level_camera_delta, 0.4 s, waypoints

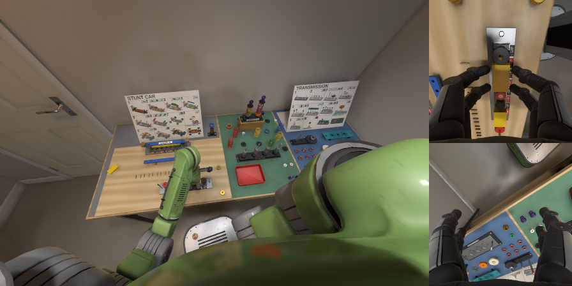R 516 618 170, 0 100 0, -90 0 44, 126, tips 18 -74 147, 18 74 147, -18 74 147, -18 -74 147. L -99 720 239, 0 100 0, 11 0 -99, 35, tips 19 25 146, 18 -25 146, -18 -25 146, -18 25 146. Base. Camera 796, 0 84 55, 100 0 0

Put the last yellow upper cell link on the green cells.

L487474502500507500505t500502500i500497500m500497500r500503500 B500500500
